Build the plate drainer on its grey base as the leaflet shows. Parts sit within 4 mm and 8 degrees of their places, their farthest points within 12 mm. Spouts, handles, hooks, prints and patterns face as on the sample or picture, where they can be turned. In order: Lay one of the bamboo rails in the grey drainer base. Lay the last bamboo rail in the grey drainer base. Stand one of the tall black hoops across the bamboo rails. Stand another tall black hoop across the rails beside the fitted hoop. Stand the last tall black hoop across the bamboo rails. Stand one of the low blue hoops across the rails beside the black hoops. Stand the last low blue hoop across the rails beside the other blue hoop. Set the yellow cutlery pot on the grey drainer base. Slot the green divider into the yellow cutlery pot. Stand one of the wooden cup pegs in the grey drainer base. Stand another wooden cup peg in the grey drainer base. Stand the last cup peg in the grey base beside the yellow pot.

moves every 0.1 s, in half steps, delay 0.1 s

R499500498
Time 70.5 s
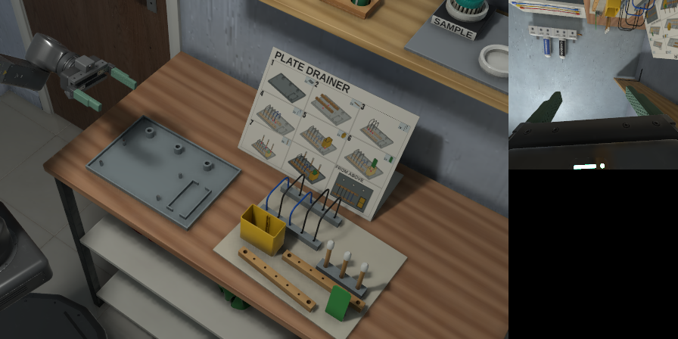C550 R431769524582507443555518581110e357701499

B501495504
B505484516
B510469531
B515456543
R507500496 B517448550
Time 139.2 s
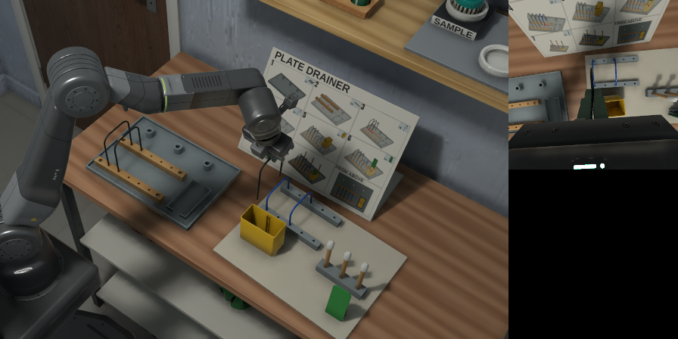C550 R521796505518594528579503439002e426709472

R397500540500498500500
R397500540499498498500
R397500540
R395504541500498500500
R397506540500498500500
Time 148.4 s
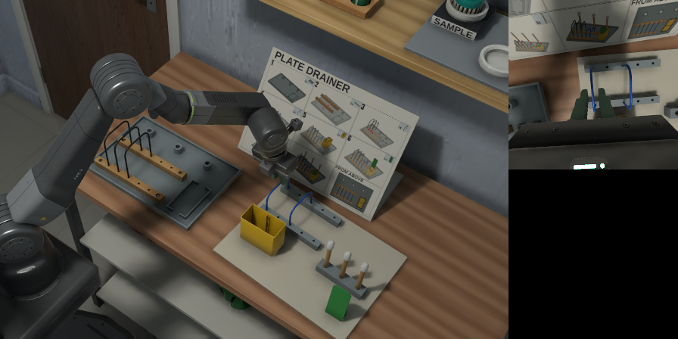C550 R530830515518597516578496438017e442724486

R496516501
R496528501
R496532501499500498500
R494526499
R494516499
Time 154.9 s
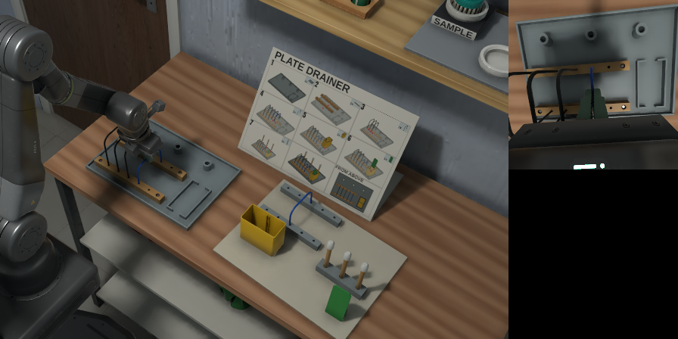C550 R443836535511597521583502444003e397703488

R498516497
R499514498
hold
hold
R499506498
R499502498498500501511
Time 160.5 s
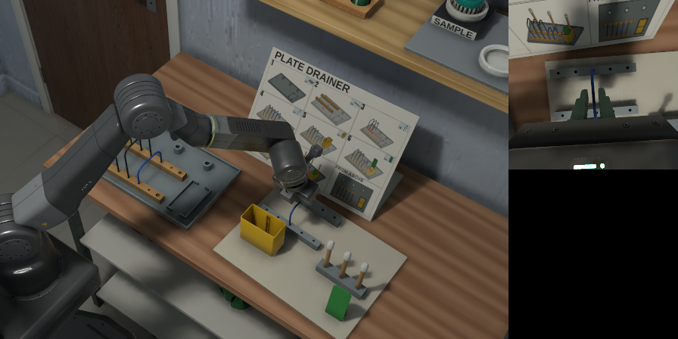C550 R545838503524594524578496438017e453732480

R497498499500500500483
hold
hold
hold
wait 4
R497486499
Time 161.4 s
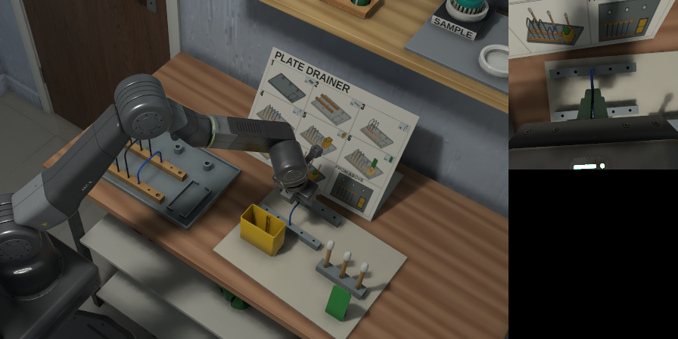C550 R545838503523594524578496438003e453732480

R497474499
R496464501
R496456501
R497440502
R494430502
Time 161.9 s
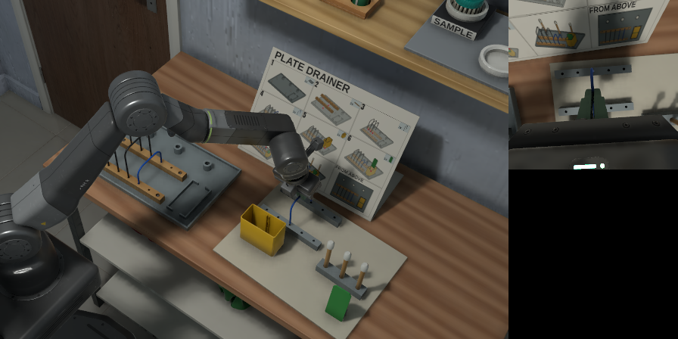C550 R544830503524594524578496438002e451729479

R486426504
R476430507500498500500
R450444514
R423460522501498502500
R402478527501498502500
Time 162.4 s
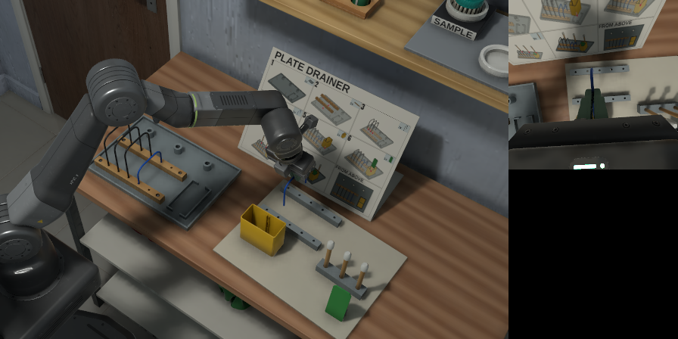C550 R537814506523594524579496439002e441720478

R394490528
R390500530501496502500
R390504530
R392510529501498502500
R392512529501498502500
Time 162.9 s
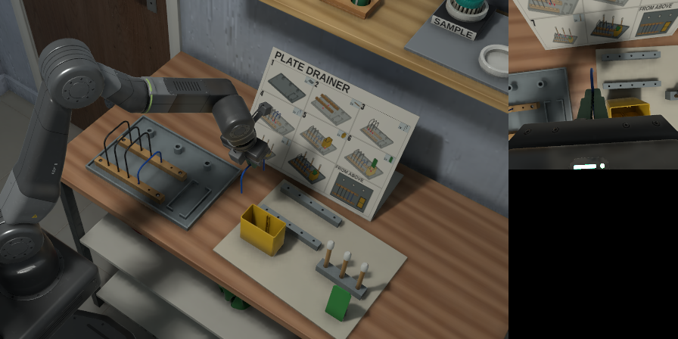C550 R509813513522594525580497440002e422708477

R390512530501496502500
R392514529
R392516529501498502500
R394518528501498502500
R394518528501496502500
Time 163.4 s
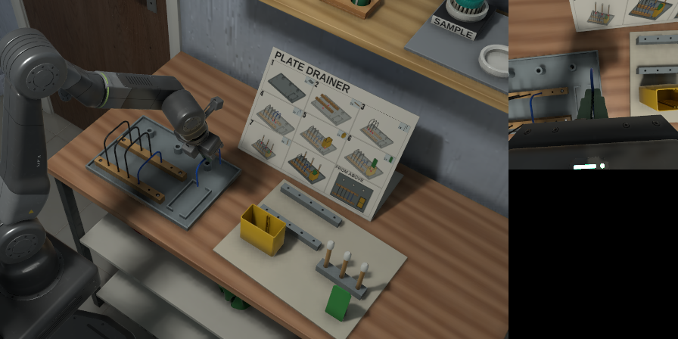C550 R481817521521594526581498442002e406702476

R395522529
R399526529501498502500
R408530525502498503500
R427534517
R450536512
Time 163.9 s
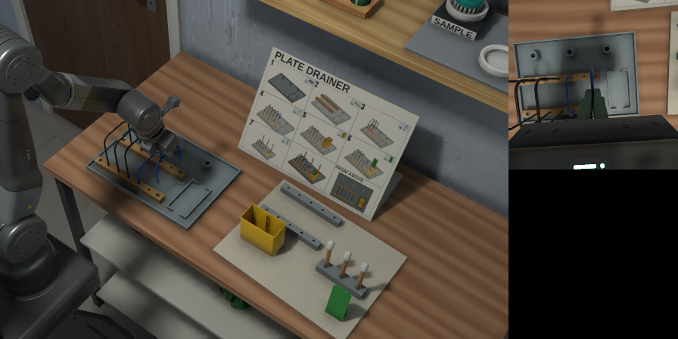C550 R455824528519594527583500444002e395699476

R473532506
R489524502
hold
R502502499
hold
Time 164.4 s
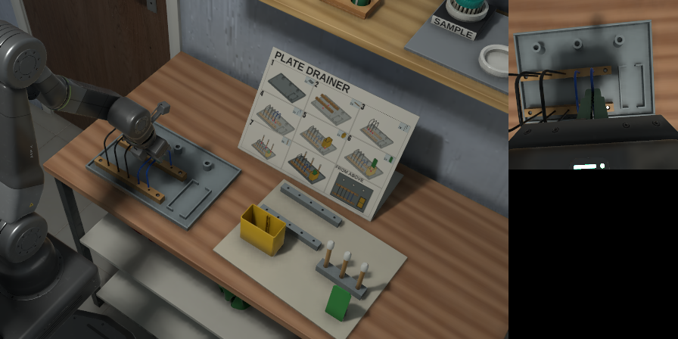C550 R450830529518594528583500444002e395700480

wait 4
R502500499
hold
hold
hold
R497502499
R497504499
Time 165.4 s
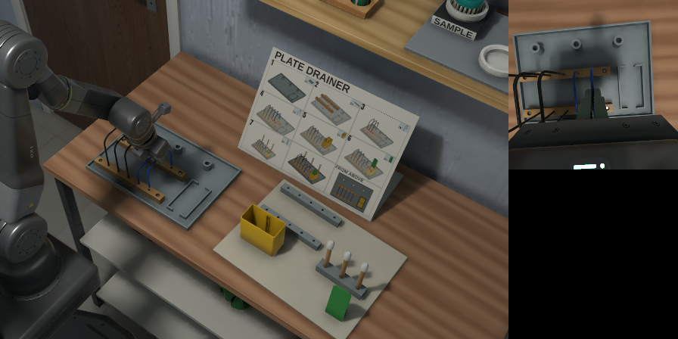C550 R450831529518594528583500444002e396700480

R497508499
R497510499
R497510499
R498510501
R500510500
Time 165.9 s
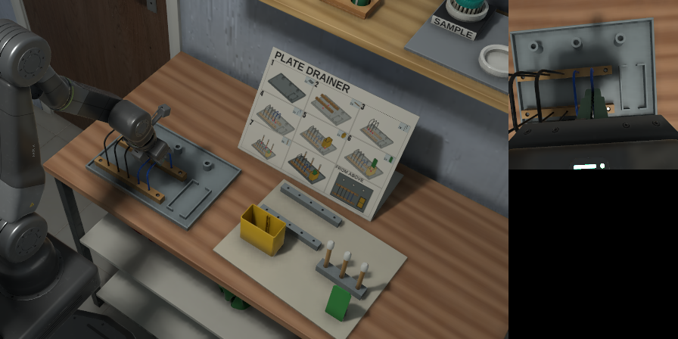C550 R450833530518594528583500444002e397701482

R499510498
R499512498
R499516498
R499518498
R499522498
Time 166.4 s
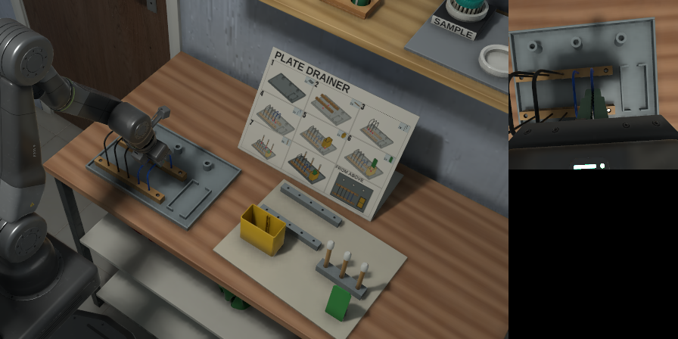C550 R450834530519594528583500444003e398702484

R499522498
R500500500500500500500
R499494498
R499494498500500500500
hold
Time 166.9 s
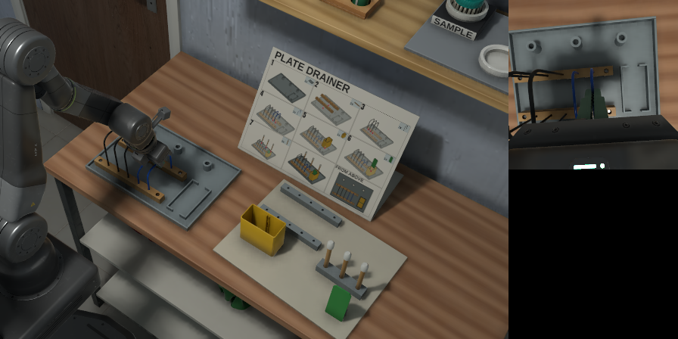C550 R450835530519594528583500444003e398702484

R499498498
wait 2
R498504497
R498512497498500501500
R498518497
R498524497
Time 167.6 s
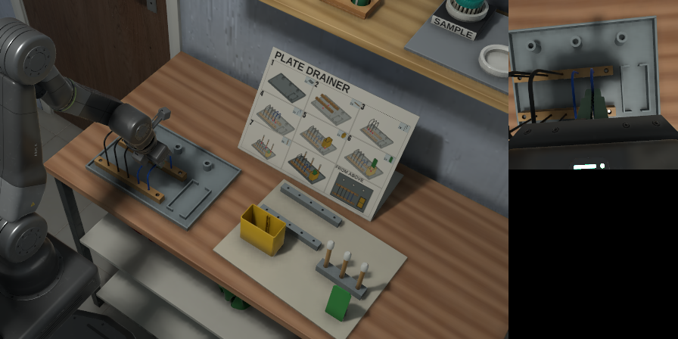C550 R450836530519594528583500444002e399702485

R497530495
R496532493
R499524498
hold
hold
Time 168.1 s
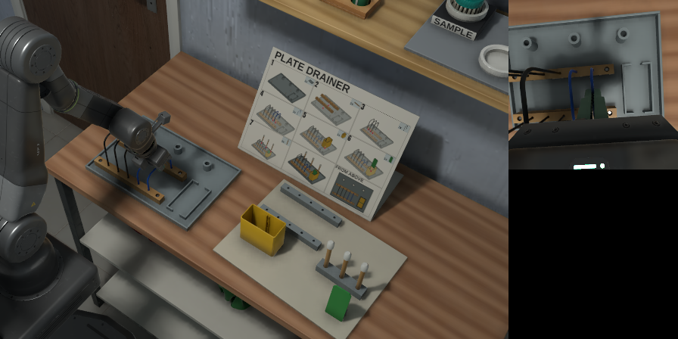C550 R450839529519594528583500444003e401703487

R500510500
R500504500498500501511
R500502500
hold
hold
hold
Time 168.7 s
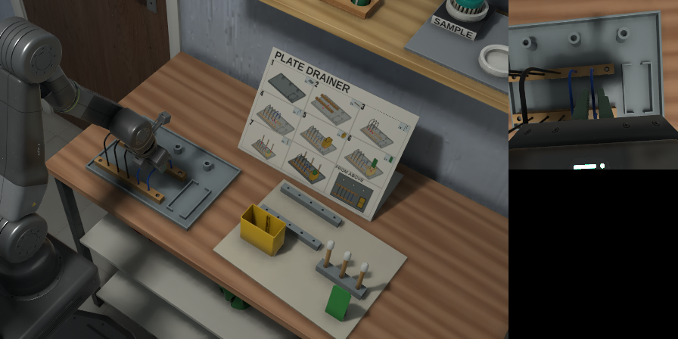C550 R450839529519594528583500444014e400704487

hold
R499486498
R499468498
R499444498
R499426498498504501500
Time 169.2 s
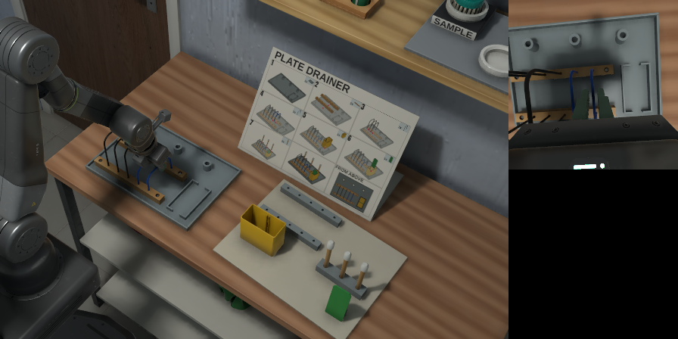C550 R450836530518594528583500444014e399702485

R499410498498516501500
R503406498500526500500
R516418487499534498500
R533434478499538498500
R550456467500538500500
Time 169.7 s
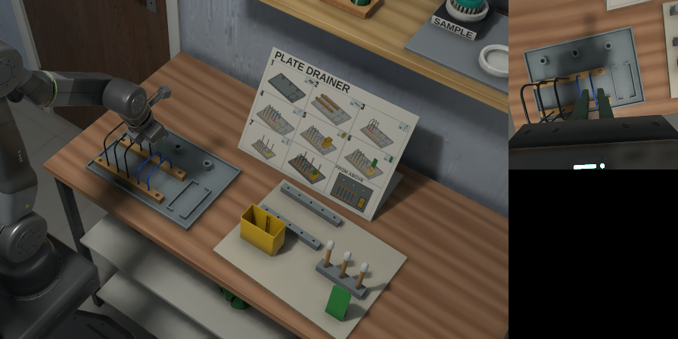C550 R451814528523595523572500431014e387697469

R562472459500538500500
R568482454500540500500
R568488454500540500540
R568494454500540500540
R567498453497540499540
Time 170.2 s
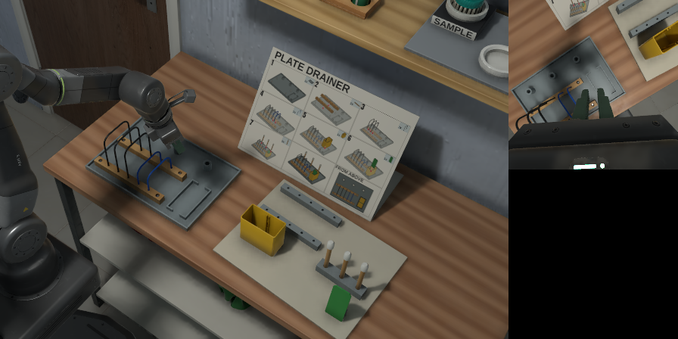C550 R467806518529595514543500409014e389697467

R567500453497540499540
R568500454499538498540
R567502453500538500528
R567504453500540500500
R565506454499540498500
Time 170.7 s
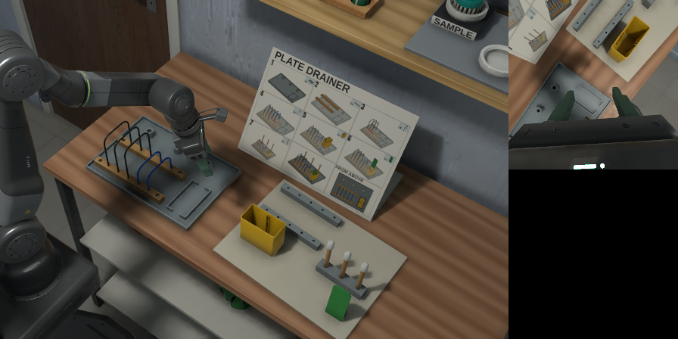C550 R486806506532595502508500400070e399699471

R564508452499540498500
R564510452499538498500
R564514455500538500500
R562518456500540500500
R559524456499540498500
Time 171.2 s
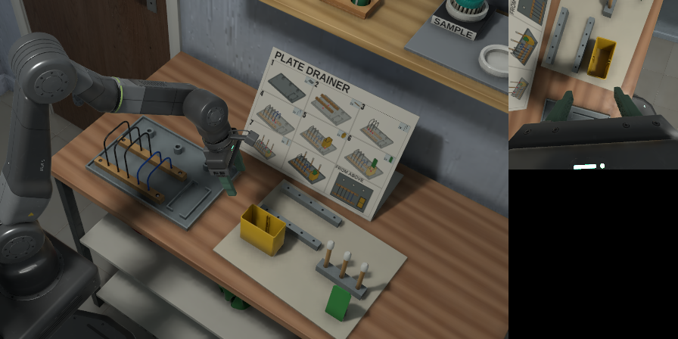C550 R504809493530595490471500404070e413704475

R558534457499536498500
R554544462499532498500
R539554472500522500500
R521558484500512500500
R507544493
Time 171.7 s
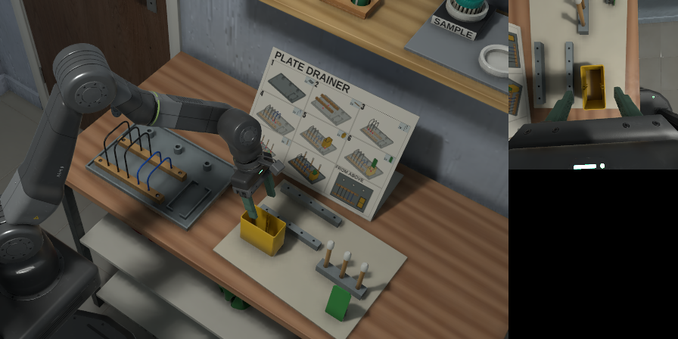C550 R519820483525595481444499417070e429712478

R501526497
R497510499
hold
hold
hold
hold
